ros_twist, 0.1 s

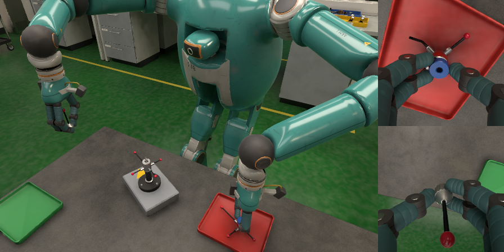R 581 -157 206, 0 0 -100, 90 44 0, 10, tips 0 -14 145, 12 13 146, -12 13 146. L 455 341 43, 1 0 -100, 87 49 1, 16, tips 0 17 145, 12 -16 146, -12 -16 146. Base. Camera 831 455 613, -64 -49 -59, -60 80 -1

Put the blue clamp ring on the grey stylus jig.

right_twist: {linear: {x: 0.000, y: 0.000, z: 0.000}, angular: {x: 0.00, y: 0.00, z: 0.00}}
right_gripper: {position: 0.000}
right_thumb: {thumb_x: 0.000, thumb_y: 0.000, thumb_z: 0.000}
right_index: {index_x: 0.000, index_y: 0.000, index_z: 0.000}
right_middle: {middle_x: 0.000, middle_y: 0.000, middle_z: 0.000}
left_twist: {linear: {x: 0.000, y: 0.000, z: 0.000}, angular: {x: 0.00, y: 0.00, z: 0.00}}
left_gripper: {position: 0.001}
left_thumb: {thumb_x: 0.000, thumb_y: 0.000, thumb_z: 0.000}
left_index: {index_x: 0.000, index_y: 0.000, index_z: 0.000}
left_middle: {middle_x: 0.000, middle_y: 0.012, middle_z: -0.005}
cmd_vel: {linear: {x: 0.000, y: 0.000}, angular: {z: 0.00}}
